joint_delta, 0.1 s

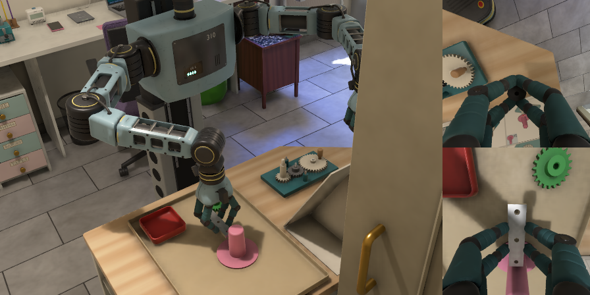R joints 91 55 -98 91 -91 81 133, 522 -290 48, 3 0 -100, 12 99 1, 18, tips 19 -16 131, 19 18 131, -19 17 131, -19 -17 131. L joints 93 34 -92 73 -88 90 100, 572 203 102, 0 0 -100, 47 88 0, 0, tips 19 3 130, 19 -4 129, -19 -7 131, -19 6 131. Torso joints 660. Base. Camera 1233 -799 862, -66 50 -56, 64 77 -7

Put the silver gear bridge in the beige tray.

R476496489497482467505485t500512495i500483493m500483493r500514495 L500500500501500500500500t499497499i500505498m500508497r500492497 B500500500
